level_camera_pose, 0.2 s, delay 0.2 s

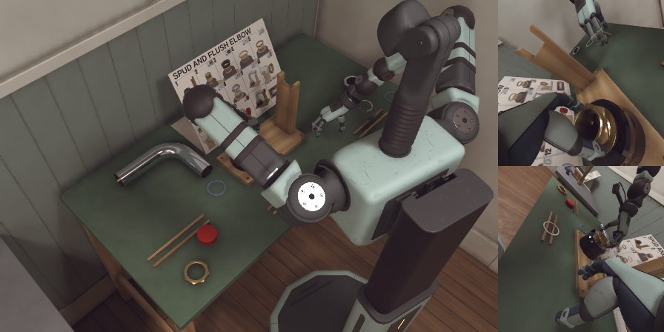R 259 1138 1040, 0 100 -1, -98 0 -18, 68, tips 13 -1 104, 20 79 106, 5 79 105, -8 34 55. L -2 1124 993, -2 100 -1, -51 -2 -86, 67, tips 13 0 105, 20 -80 106, 6 -81 105, -8 -36 47. Base. Camera 2013, 0 79 62, 100 0 0
R565784510500600499402500482068t500500500i500500500m500500500r500500500 L499781498498600499449498414067t500500500i500500500m500500500r500500500 B500500500

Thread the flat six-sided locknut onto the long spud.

Ri500499500 L500776498497600499449498414053t500487500i500506500m500506500
